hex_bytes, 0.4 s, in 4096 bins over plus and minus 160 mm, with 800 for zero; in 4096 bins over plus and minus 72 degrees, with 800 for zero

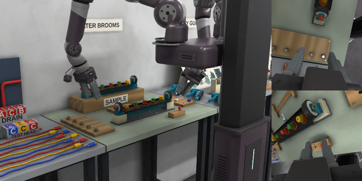R 233 389 1626, -53 85 -4, 77 50 38, 27. L -183 339 1367, 30 93 23, 69 -5 -72, 60. Base. Camera 1298, 0 23 97, 100 0 0

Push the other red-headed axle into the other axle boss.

70E78F8287F4671BE1B747FD7FC8018008008005D7800800800
